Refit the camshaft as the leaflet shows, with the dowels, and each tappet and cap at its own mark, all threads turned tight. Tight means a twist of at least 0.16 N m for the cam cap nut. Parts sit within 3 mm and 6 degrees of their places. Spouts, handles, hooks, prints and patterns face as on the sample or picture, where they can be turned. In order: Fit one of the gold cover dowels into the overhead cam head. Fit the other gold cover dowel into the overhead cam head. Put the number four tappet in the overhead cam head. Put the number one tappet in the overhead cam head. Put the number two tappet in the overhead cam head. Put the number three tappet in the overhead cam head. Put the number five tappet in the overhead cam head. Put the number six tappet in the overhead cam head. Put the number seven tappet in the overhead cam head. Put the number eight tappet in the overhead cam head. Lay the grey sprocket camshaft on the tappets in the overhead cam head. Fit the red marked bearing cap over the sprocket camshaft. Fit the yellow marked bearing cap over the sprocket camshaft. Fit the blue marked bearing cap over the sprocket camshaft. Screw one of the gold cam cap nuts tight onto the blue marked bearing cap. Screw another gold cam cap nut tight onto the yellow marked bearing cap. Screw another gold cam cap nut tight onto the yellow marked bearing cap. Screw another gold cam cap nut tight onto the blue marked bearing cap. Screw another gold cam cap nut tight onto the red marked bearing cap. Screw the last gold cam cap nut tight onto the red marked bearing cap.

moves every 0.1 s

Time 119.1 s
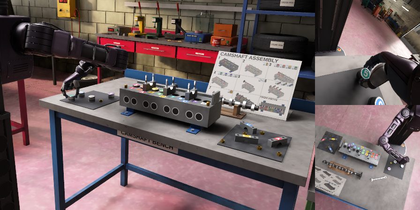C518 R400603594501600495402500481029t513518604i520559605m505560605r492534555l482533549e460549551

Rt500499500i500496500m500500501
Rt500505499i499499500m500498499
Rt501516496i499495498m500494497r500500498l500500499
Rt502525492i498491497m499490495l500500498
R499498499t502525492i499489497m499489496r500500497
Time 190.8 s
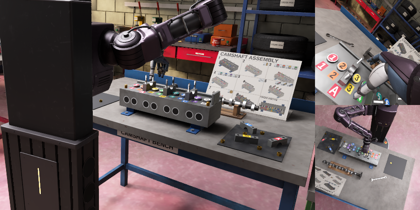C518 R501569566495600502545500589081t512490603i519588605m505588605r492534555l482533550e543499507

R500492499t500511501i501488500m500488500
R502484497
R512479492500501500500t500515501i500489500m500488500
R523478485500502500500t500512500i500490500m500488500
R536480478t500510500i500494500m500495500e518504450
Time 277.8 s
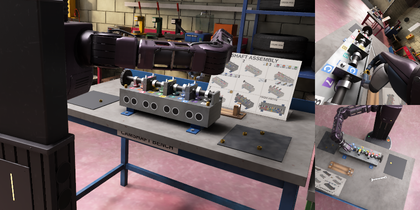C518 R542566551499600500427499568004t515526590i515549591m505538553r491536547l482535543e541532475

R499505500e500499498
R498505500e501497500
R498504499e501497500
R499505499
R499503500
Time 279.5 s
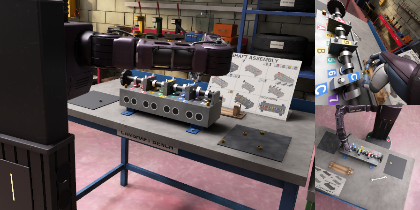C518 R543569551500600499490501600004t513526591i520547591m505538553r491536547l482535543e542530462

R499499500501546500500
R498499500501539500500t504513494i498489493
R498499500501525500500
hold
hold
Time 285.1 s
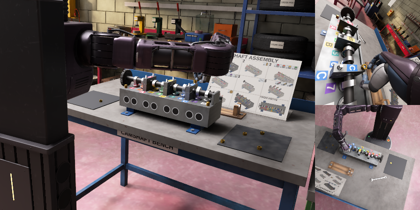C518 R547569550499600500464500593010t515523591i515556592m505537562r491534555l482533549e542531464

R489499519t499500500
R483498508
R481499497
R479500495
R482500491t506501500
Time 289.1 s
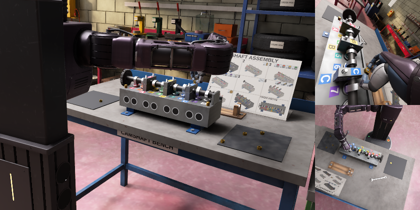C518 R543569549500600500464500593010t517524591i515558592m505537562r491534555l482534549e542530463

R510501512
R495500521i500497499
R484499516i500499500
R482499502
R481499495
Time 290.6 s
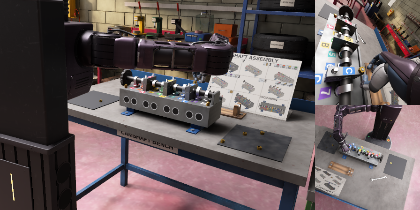C518 R545570554500600500464500593010t515523590i515555592m505537562r491534555l482534549e542531468

R482499502
R481499494
R479499494
R485499486t508501500
R494500478t512502500
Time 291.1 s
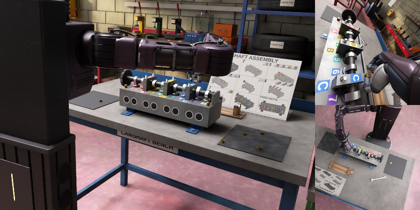C518 R540569550500600500464500593011t512522591i515555592m505537562r491534555l482534549e542530465

R506500485t511503498
R515500498t502501499
R519501504t499500500
R519501504
R509501512t498500500e501497513
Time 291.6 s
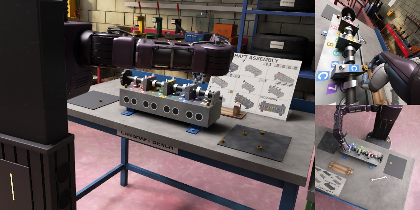C518 R546570549500600500464500593010t516524590i514557592m505537562r491534555l482534549e542531464

R495499521t499500500i500497499
R485498516i500499500
R483499502
R482500492
R481500492
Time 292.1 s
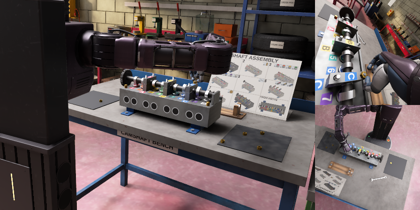C518 R542569553500600500464500593010t506524590i514555592m505537562r491534555l482534549e542530467

R488500491t508500501
R497500491t512501500
R504500496t509502499
R508501500t502501499
Rt499500500
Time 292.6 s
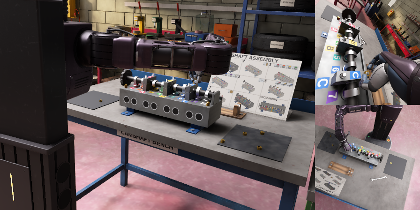C518 R542570551500600500464500593009t517524590i514555592m505537562r491534555l482534549e542530465

Rt497500500
hold
hold
hold
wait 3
Rt500505500i501495500l501499501
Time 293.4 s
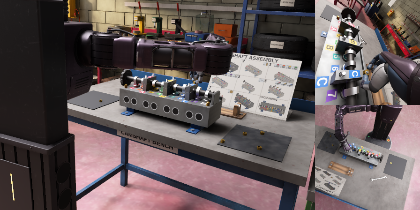C518 R543570551500600500464500593009t515524590i515555592m505537562r491534555l482533549e542530465

hold
Ri500495500
Rt500498500i500495500
R499500500t501504498i501494497
Rt502516490i504484488m500500498r500500498l500500498
Rt504526482i506478480m500500497
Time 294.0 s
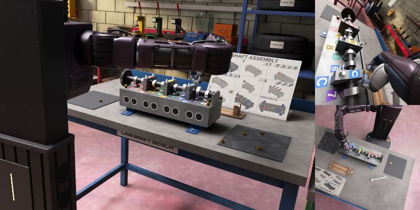C518 R543570551500600500464500593004t515526591i515549592m505536562r492534556l482533550e542530465

Rt503522486i505481485r500500497l501500498
R499499500500504500500t503519490i504483489m500500497l501500498
R499499500500510500500t502515492i503486492m500500497r500500498
R499499500500518500500r500500498l500500498
R499500500500524500500m500500497r500500498l500500498
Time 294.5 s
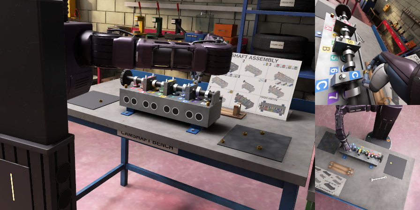C518 R543570550500600500476500597003t514527591i515549592m506537557r492534552l483533547e542530463

R499500499500527500500
R499500499500529500500t503518489i504483488m500500498r500500498l500500498
R499500499500529500500t504521487i505480486m500501498r500500498l500501498
R499500499500529500500t504523484i505478483r500500498
R499500499500529500500t505526481i506476480r500501498
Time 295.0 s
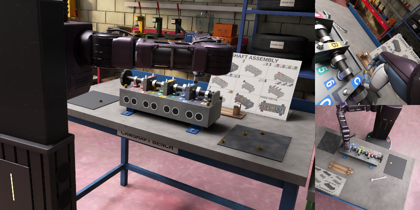C518 R543570550500600500523500597003t514527591i515549592m506537554r492533549l482534544e542529461

R499500499500529500500t505528478i507475477l500501499
R499500499500529500500t506529477i507474476m500500499
R499500500500529500500r500501499e501498513
R499500500500529500500t505527478i506474477l500501500
R499500500500529501500t505523483i505477482m500501499l500501499
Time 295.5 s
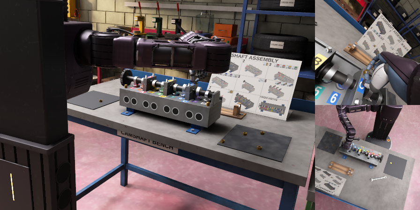C518 R543570550500600500567500574003t513528591i516550592m506538552r492535547l482535543e542529466

R498500500500528501500t505519487i504480486m500501498r500501498e499484518
R498500500500526500500t505515490i503484489e496459520
R498500499500526500500t507519487i504481486m500499500r499501499e492449523
R498500499500527500500t508522485i505479484m500500501e488450526
R499500498500526500500t508525482i505477481e487461525
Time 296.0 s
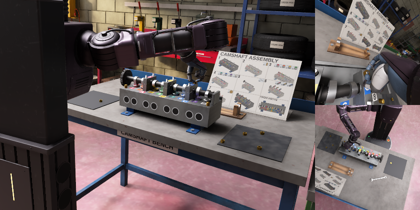C518 R543570550500600500593500537003t511528590i515549592m506538551r491536546l482535542e539513477

R499500498500521500500t508527479i506475478m500500501r500501501l500500501e488471521
R499500499499515500500t508527478
R499500499500511501500t508528477i507474476e493488511
R499500499500509501500
R499500499500509500500e493489510
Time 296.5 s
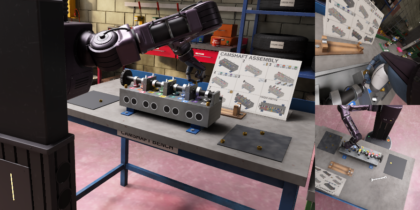C518 R543570550500600500599500512003t512528590i516550592m506538552r491537547l481536543e535503484

R499500499500512500500e491487513
R499499499500519500500e486482520
R499499499500522500500e485484522
R498499499500515500500
R499499499500506500500
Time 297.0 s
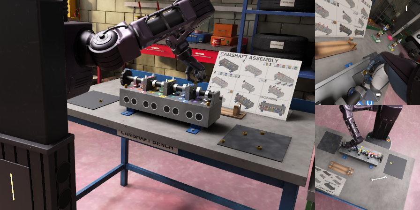C518 R542570550500600500599500485003t512528590i516550592m506538552r491537547l481536543e529496492

R499499499500500500500
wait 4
Rt508525481i506476480
Rt504512494i502488494
Rt500499500i500501500
Rt500497500i500503500
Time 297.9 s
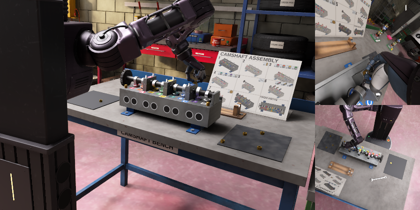C518 R542570550500600500599500485003t512528591i517549592m506538552r491537547l481536543e529496493

Rt499495500i498505500
Rt501495500i499507500m500499504r500498502l501498502
Rt502496500i499504500m500498506r500499503l500499502
Rt502499500m500499507r500498505l500499503
R499499500500499500500t502501500m500500505r500499503l500499502
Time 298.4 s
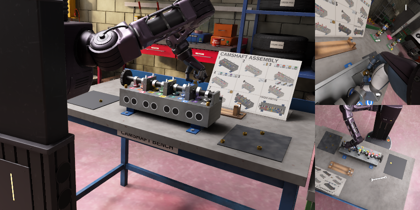C518 R543570550500600500599500485012t513522591i515556592m506536557r492535549l481534545e529496493

R499498500500496500500i500499500m500500504r500500502l501498503
R499497499500492500500r500500502l501499503
R499498499500476500500m500500502l501499502
R499499499500457500500r500500502
R499500500500444500500r500500502l500500501e526531446
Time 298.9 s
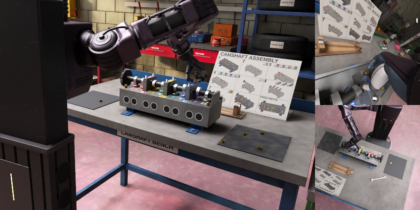C518 R543569550500600500599500517010t514523591i515555592m506536562r492534553l482532548e533498485

R499500500500441500500l500500501e527547441
R500500500501441500500e521554446
R501499500501442500500r500499501l500500501e512545456
R500499500501444500500
R500499501501446500500
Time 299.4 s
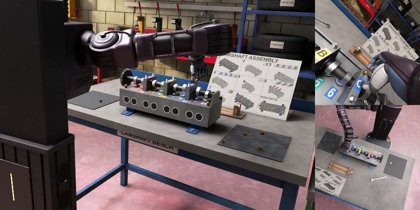C518 R543569550500600499540501592010t515523591i515555592m506536562r492534555l482532550e541518462

R500499501501448500500
R500499501500449500500e502511508
R499500501501452500500
R498501501501462500500
R497501501501474500500
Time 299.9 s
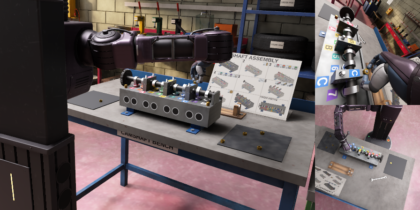C518 R543569550500600500462500592010t515523591i515555592m506536562r492534556l482532550e542522465

R497500500500487500500
R498500500
hold
hold
R499500500500492499500
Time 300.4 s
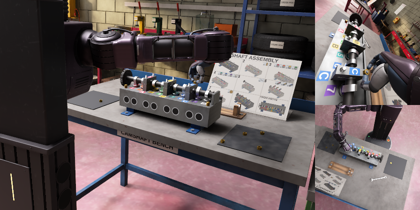C518 R543570550500600500452500588010t515523591i515555592m506536562r492534556l482532550e542522467

R499500500500485499500
R499500500500487500500
R498499500
hold
hold
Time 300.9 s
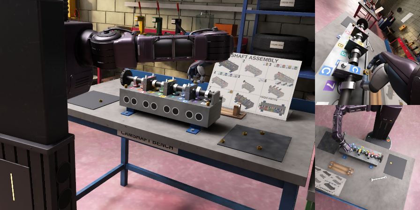C518 R543570551500600500439500579010t515523591i515555592m506536562r492534556l482532550e542522470

hold
Rt500505500i500495500
hold
Ri500494500
Rt500501500i501494500
Rt500503497i501494496
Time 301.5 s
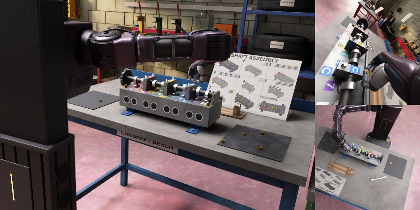C518 R543570551500600500439500580004t514527591i515550593m506536562r492534556l482532550e542522470

Rt502516490i504483488m500500498r500500498l501501498
Rt504526481i506476478m500500497
Rt505528480i507475477r500500497
R499499499500503500500t505529478i507473476m500500497l500500498
R499499500500510500500i507473475m500500497r500500498
R499499500500518500500r500500498l500500498
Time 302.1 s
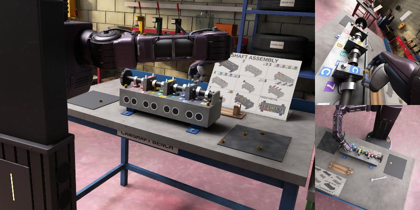C518 R543570550500600500442500581002t514528590i515550592m506537559r492533553l482533547e542522469

R500500500500524500500m500500497r500500498l501501498
R500500500500528500500
R500500500500529500500i507472474m500500497r500500498l500500498
R501500500500530500500
R501500500500530500500
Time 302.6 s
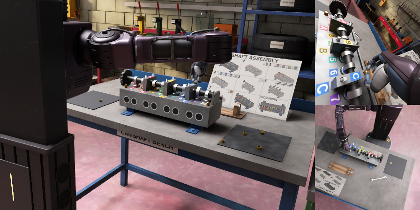C518 R542570550500600500486500599002t510529590i516551592m506537554r492533550l482534544e542522462

R502500500501526500500t510527477m500501499r500501498l500501499
R502500500501520500500
R500500500500497500500
R500500501499491500500
hold
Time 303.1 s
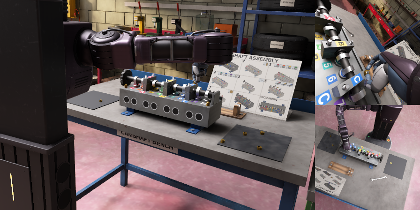C518 R542570550499600500501500600002t509529590i516551592m506537553r492534548l482535543e542523460

Rt512528476r500501499l500501499
hold
hold
R501500500500504499500
R502500500500509499500
R502500500500512500500
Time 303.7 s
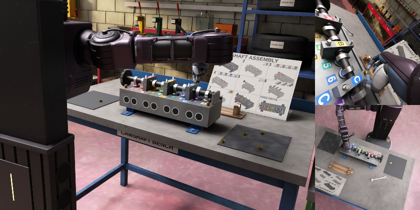C518 R542570550500600500506500600002t509529590i516551593m506538553r492535547l482536542e542523460

R502500500500512500500
R502500500500509500500
Rt514528475r499501500
hold
hold
R500500500500500500500
